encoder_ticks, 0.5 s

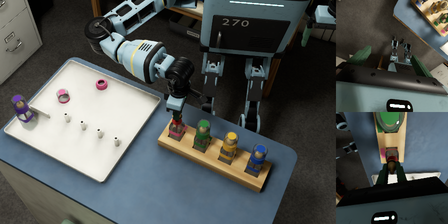R joints 88 51 -77 120 78 -95 -11, 408 -220 946, 1 -1 -100, 98 -19 1, 21. L joints 131 53 -71 134 127 -105 89, 273 207 1197, 0 0 -100, 0 -100 0, 110. Torso joints 470. Base. Camera 1187 -163 2019, -59 -7 -81, -12 99 0
3052,2624,1176,3413,2932,972,1918,21,3542,2646,1235,3571,3492,855,3057,110,470,0,0,2048

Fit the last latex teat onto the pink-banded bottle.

3025,2621,1163,3398,2901,996,1909,20,3542,2645,1235,3569,3491,855,3056,110,470,0,0,2048
